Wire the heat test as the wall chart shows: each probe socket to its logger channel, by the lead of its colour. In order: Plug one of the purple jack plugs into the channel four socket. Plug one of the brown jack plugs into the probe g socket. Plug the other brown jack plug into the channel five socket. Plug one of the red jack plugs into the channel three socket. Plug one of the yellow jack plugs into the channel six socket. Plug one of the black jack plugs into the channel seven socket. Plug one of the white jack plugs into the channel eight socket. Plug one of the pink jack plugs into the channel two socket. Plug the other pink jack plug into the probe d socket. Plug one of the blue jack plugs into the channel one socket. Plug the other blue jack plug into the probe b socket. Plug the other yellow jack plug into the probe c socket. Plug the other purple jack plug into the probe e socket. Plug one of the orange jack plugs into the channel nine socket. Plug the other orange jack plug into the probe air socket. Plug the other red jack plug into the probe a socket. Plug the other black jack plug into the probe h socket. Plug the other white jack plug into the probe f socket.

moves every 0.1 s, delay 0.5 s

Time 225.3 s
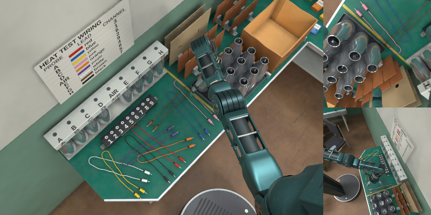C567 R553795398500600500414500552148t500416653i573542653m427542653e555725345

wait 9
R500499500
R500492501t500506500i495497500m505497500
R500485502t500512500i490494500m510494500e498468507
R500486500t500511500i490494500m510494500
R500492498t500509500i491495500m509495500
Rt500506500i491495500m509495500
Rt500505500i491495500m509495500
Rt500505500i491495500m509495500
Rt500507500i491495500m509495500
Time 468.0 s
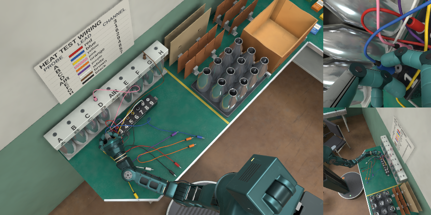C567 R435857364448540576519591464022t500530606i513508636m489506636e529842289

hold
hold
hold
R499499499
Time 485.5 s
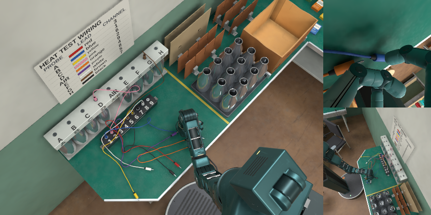C567 R548878365553584487581445480031t500529605i518511637m482511637e549828306

Ri496498501m504498501
Ri493496502m507496502
Rt500500498i489493493m507496502
Rt500500497i488493490m507496502
Rm513493490
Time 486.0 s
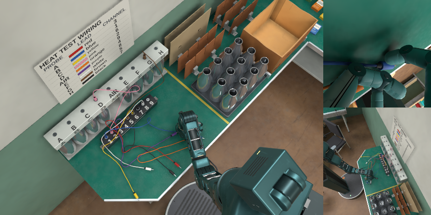C567 R548879365553584487581445480031t500529605i518511637m482511636e550828305

R500503501499500500500i493496493
Rt500500501i494496495
hold
Rt500500502
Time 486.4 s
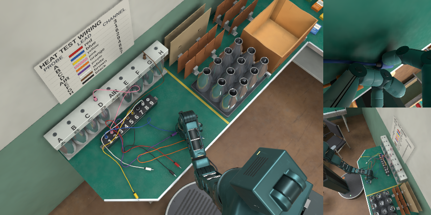C567 R548879365553584487581445480024t500529605i512507636m485508638e550828305

Rt500500502
Rm513492490
hold
Rt500500498
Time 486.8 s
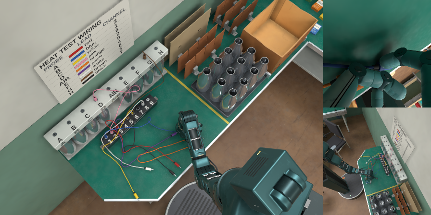C567 R548879365553584486581445481024t500529604i512507633m485509638e550828306

Rt500500497
R500495501
R500486501
R500481501
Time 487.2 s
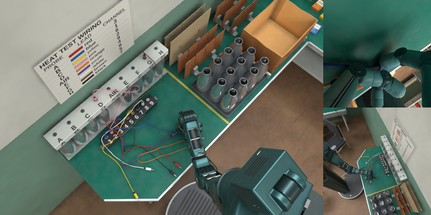C567 R548879365553584487581445481024t500529607i512507633m485509638e550828306

R500481500
R500487499
hold
hold
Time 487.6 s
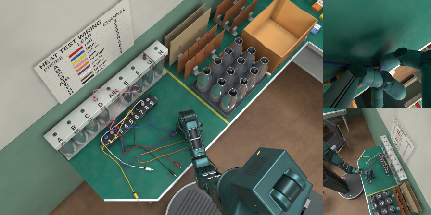C567 R548876365553584487581445481024t500529604i512507634m485508638e550828306

hold
hold
R498489506
R495479511501500502500
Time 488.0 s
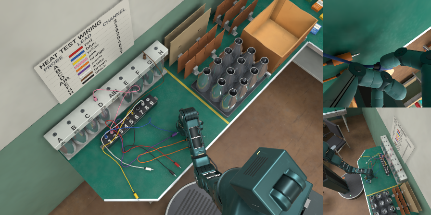C567 R548871365553584487582446480024t500529604i512507634m485508638e549828307

R486476513503500508500
R477478511505500513500
R472482508506499515500
R471486506506499516500
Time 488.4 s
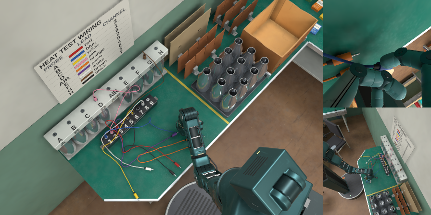C567 R548869366553584487581445480024t500529604i512507634m485508638e549827308

R471488504506499517500
R471489504506499517500
R471490503506499517500
R471490502506499518500
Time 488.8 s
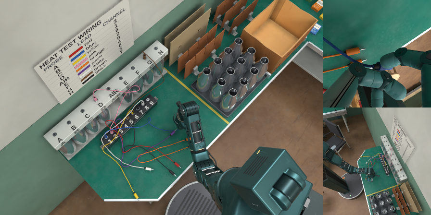C567 R539860371538592493589461478024t500529603i512507634m486508638e548825312

R470490502505499518500
R470490502505499517500
R470491501505499517500
R469491500505499518500
